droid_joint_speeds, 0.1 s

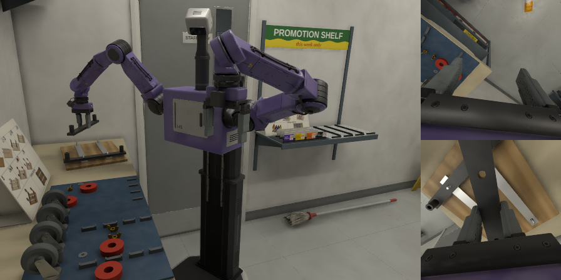R joints 153 18 -69 101 41 -64 78, 244 -648 185, -1 1 -100, 58 -81 -1, 34. L joints 151 68 55 97 58 142 151, 437 392 358, 0 0 -100, 0 100 0, 94. Torso joints 779. Base. Camera 1041 805 550, -76 -58 -27, -61 79 2

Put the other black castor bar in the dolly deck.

[-0.04, 0.72, -0.40, -0.89, 0.26, -0.43, 0.84, 0.75, 0.01, 0.01, 0.00, 0.01, 0.00, 0.01, 0.00, 0.00, 0.000, 0.000, 0.000, 0.00]
